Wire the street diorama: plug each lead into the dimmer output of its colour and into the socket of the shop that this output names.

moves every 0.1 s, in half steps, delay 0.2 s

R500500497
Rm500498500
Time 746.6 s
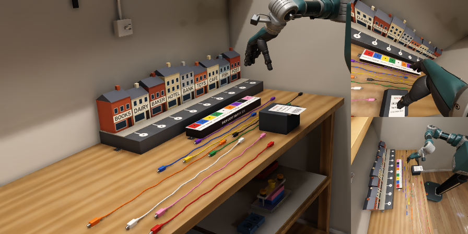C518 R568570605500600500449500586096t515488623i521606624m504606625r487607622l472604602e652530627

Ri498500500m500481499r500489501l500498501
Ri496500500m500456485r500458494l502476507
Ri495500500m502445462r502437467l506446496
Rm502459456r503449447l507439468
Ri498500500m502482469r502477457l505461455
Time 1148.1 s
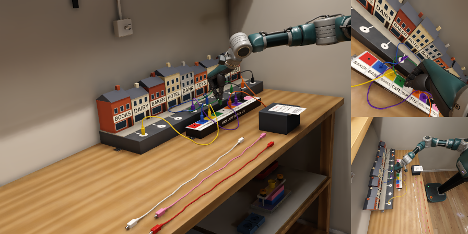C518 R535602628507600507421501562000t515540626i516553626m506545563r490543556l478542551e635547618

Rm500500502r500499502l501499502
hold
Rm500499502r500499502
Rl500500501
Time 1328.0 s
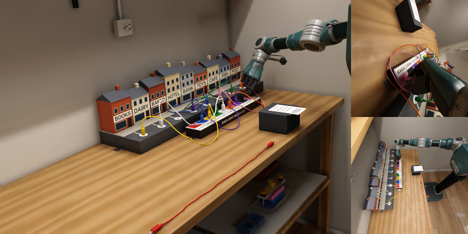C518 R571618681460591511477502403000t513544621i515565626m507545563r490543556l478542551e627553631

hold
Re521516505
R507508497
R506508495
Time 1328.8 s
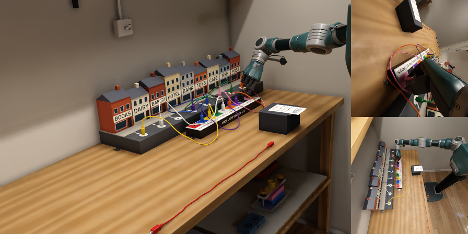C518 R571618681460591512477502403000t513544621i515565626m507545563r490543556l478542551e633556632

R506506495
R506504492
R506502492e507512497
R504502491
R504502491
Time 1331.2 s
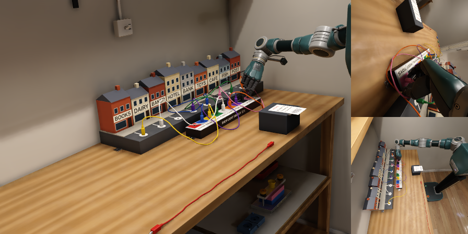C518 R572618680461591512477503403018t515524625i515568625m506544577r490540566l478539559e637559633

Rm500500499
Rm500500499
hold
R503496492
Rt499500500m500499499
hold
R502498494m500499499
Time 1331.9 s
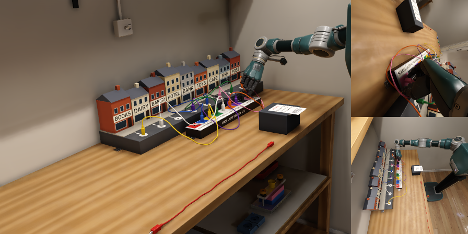C518 R572618680461591512477503403016t515525624i516568625m506544575r490540566l479539560e637559633

hold
R504496495
R506492495
R510480493t501502500i500497500
R515466489500502500500t502515497i502485496m500500498r500500498l500500498
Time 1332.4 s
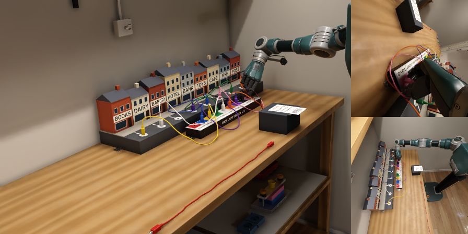C518 R572618680461591512477503403015t514526624i516568625m506543574r490540566l479539560e638560633

R517458487503510500500t501503500i500496499m500501500r500501500l500499500
R518458486504522501500t500498501i499503501r500500501
R519460481506532502500r500500501l500500501
R524460478506538505500m500500501
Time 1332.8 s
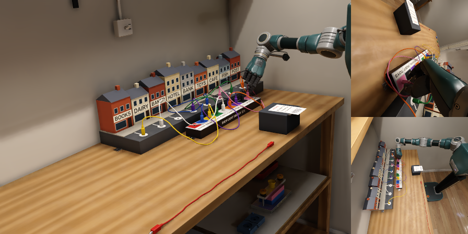C518 R574612679462591514474504404002t516534623i517558623m506543573r490540565l479539559e646561634

R530462472508538506500
R536464467508538503500t500499500
R539466464508538503500
R541468463506540505500
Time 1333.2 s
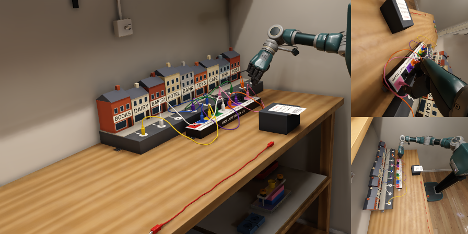C518 R579604676465589528450508414012t515528625i515566626m506544574r490540566l478539560e668564634

R543472462506540505500
R543474462508538503500
R540478465508538503500
R535482469508538503500
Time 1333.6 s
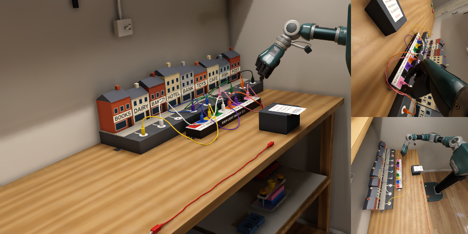C518 R588598670473587542428511432013t515527624i515566626m506544574r490540566l478539560e688559632

R529486474505538504500
R521490478505536504500
R513494485506532502500
R505496489506524502500
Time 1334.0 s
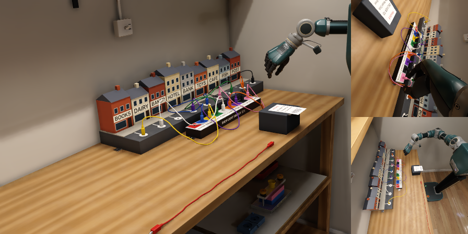C518 R596594665485584553412512455013t515527624i515566626m506544574r490540566l478539560e701549629

R502498494503516502500
hold
hold
hold
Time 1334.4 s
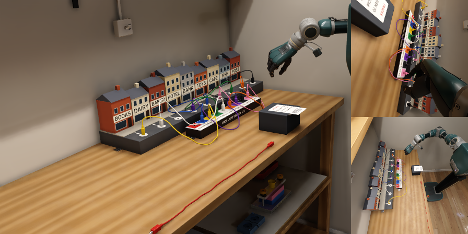C518 R598593663493581558405512472013t515527624i515566626m506544574r490540566l478539560e703547628

hold
hold
R498500499
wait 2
R500498497
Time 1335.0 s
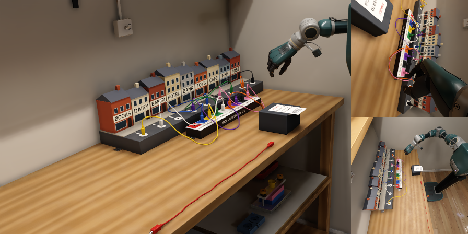C518 R598593663493581558405512472013t515527624i515566626m506544574r490540566l478539560e703547628

hold
B500501500
B499505500
B498513500
B496524500
B495534500
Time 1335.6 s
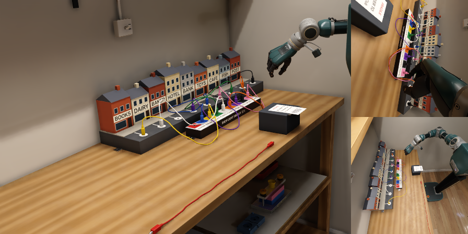C518 R598593663493581558405512472013t515527624i515566626m506544574r490540566l478539560e703547627

B494543500
B493550500
B492557500
B491562499
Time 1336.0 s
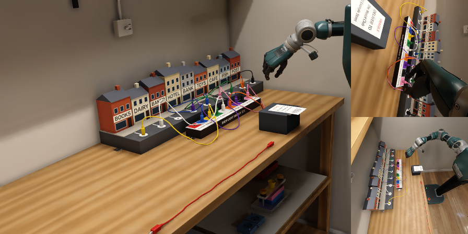C518 R590593650493581558405512472013t515527624i515566626m506544574r490540566l478539560e696547616

B490567499
B489569500
B489571500
B489571500
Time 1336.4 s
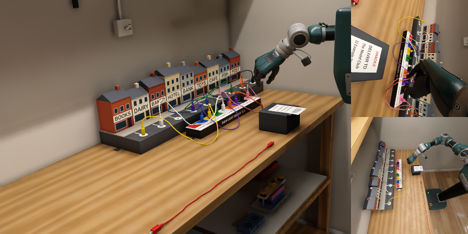C518 R577593627494581558405512473013t515527624i515566626m506544574r490540566l478539560e684547594

B490570499
B490567500
B491562500
B492557500
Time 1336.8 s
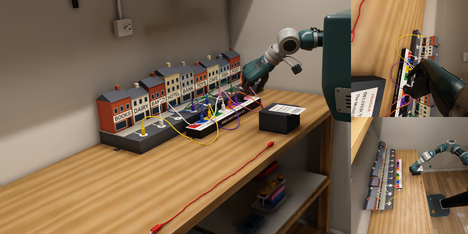C518 R562593601494581558405512473013t515527624i515566626m506544574r490540566l478539560e669547568

B493551499
B494543499
B495534500
B496525500
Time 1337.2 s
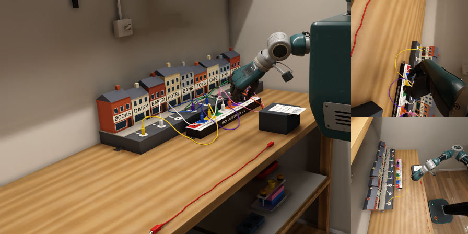C518 R550593581494581558405512473013t515527624i515566626m506544574r490540566l478539560e656547547

B497516500
hold
hold
hold
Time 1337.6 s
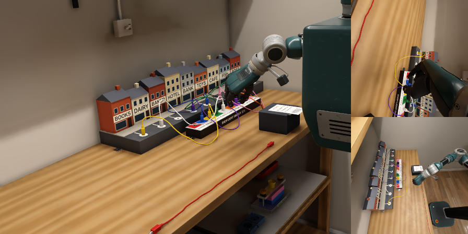C518 R545593573494581558405512473013t515527624i515566626m506544574r490540566l478539560e650547537

hold
hold
hold
hold
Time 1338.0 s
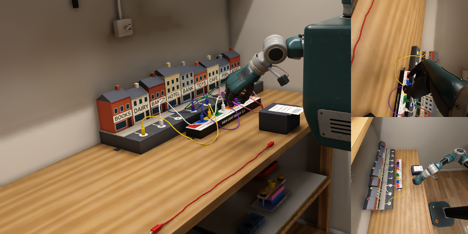C518 R545593573494581558405512473013t515527624i515566626m506544574r490540566l478539560e650547537

hold
hold
R497500493502508501500
R495502489504516501500
